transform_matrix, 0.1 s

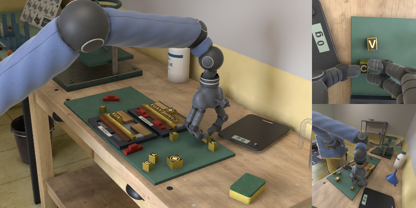R 570 -844 915, 0 0 -100, -85 53 0, 11, tips 0 -18 158, 15 16 160, -15 16 160. Base. Camera -680 -1281 1626, 81 41 -42, 45 -89 1
matrix: -0.525 -0.851 -0.004 0.570 -0.851 0.525 -0.001 -0.844 0.003 0.003 -1.000 0.915; gripper: 0.011; thumb: 0.000 -0.018 0.158; index: 0.015 0.016 0.160; middle: -0.015 0.016 0.160
base: 0.000 0.000 0.000

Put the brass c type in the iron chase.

matrix: -0.525 -0.851 -0.004 0.570 -0.851 0.525 -0.002 -0.844 0.003 0.003 -1.000 0.916; gripper: 0.000; thumb: 0.000 -0.013 0.156; index: 0.015 0.013 0.159; middle: -0.015 0.012 0.158
